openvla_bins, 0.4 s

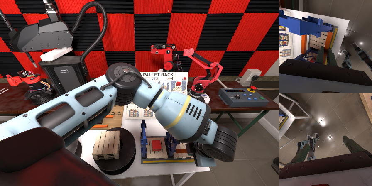R 472 257 139, 1 77 64, 89 29 -35, 110. L 217 247 472, 0 55 84, 2 84 -55, 12. Base. Head 27 40. Camera 599, 0 -77 -64

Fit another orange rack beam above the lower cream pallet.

128 128 128 128 128 128 255 127 125 139 128 127 129 18 128 128 128 128 128
